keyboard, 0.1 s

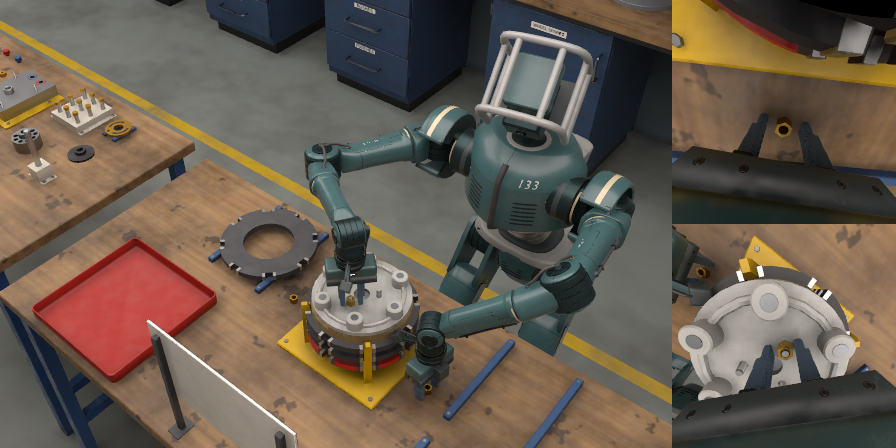R -6 1309 1170, 0 100 0, -99 0 -11, 29. L 165 1478 1041, 1 100 -2, 74 1 67, 44. Base. Camera 1490, -2 68 74, 100 3 0

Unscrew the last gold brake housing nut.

L> z2
